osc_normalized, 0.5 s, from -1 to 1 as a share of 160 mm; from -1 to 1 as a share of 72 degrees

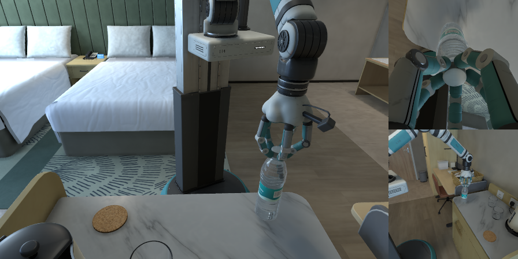R 681 -180 1031, 0 -1 -100, -80 -60 1, 25, tips 0 -19 145, 18 -9 145, 16 15 145, -9 19 145, -19 -3 145. Camera 1043 -572 1362, -79 37 -48, 42 91 0

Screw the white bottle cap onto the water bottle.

[-0.001, 0.013, -0.001, -0.016, 0.015, -0.384, 0.87, 0.000, 0.000, 0.000, 0.000, 0.000, 0.000, 0.000, 0.000, 0.000, 0.000, 0.000, 0.000, 0.000, 0.000, 0.000]
